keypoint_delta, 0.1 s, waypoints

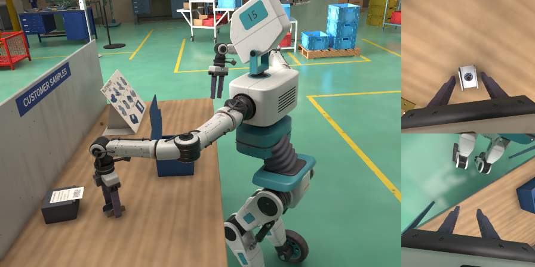R 46 663 1855, -15 97 -20, -59 -25 -77, 52. L -379 805 1072, 0 100 0, 58 0 -81, 78. Base. Camera 820, -3 43 90, 100 6 0

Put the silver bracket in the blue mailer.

R501499498498501504498502504 L499500500466500550538500450 B500500500
